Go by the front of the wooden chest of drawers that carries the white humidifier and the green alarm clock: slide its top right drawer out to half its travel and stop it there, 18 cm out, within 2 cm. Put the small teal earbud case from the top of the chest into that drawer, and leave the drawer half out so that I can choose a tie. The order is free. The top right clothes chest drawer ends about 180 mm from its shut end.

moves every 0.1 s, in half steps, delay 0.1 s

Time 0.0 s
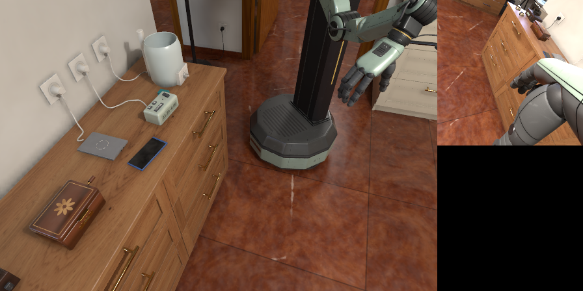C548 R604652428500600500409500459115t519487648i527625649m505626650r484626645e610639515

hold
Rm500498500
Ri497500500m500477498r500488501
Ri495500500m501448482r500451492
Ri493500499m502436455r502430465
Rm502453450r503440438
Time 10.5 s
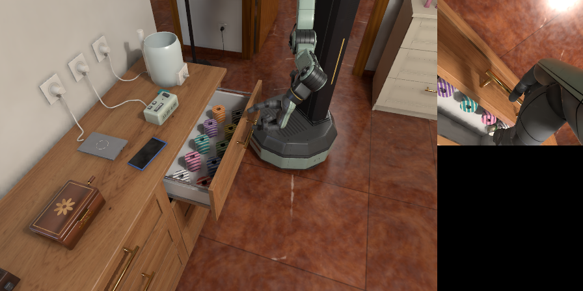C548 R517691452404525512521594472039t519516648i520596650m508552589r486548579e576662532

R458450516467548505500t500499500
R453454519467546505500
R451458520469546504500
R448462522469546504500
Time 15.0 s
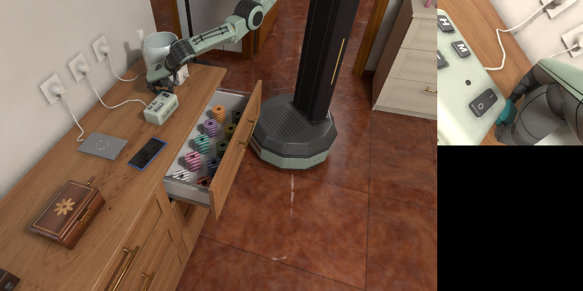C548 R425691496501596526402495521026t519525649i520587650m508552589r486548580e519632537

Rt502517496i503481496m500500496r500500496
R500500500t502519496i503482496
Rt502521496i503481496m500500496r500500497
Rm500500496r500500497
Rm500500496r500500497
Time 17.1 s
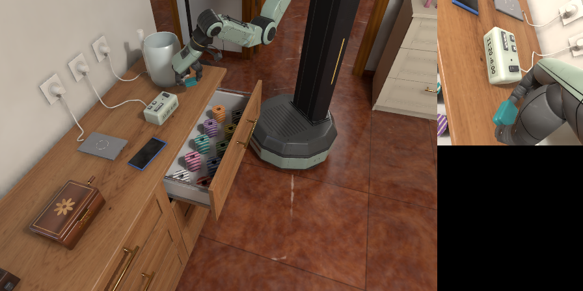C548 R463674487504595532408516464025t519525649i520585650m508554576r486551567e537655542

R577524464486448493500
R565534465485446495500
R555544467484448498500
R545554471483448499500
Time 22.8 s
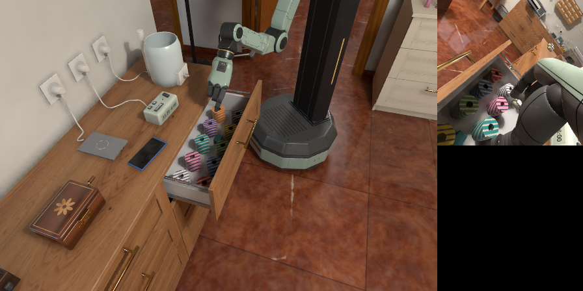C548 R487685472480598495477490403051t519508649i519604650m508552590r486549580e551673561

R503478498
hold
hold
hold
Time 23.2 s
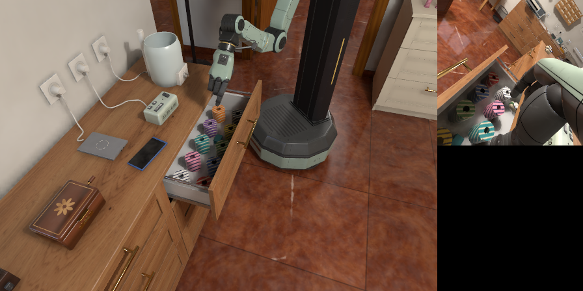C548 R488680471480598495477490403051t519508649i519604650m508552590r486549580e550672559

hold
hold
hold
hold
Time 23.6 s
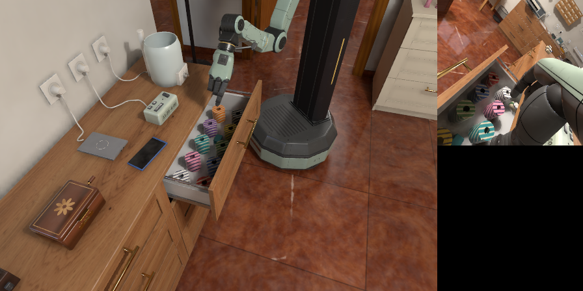C548 R488680471480598495477490403051t519508649i519604650m508552590r486549580e550672559

hold
hold
hold
hold
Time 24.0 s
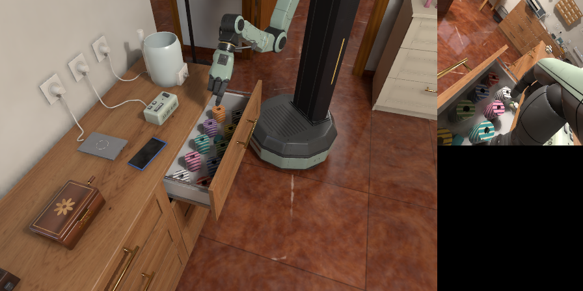C548 R488680471480598495477490403051t519508649i519604650m508552590r486549580e550672559

done
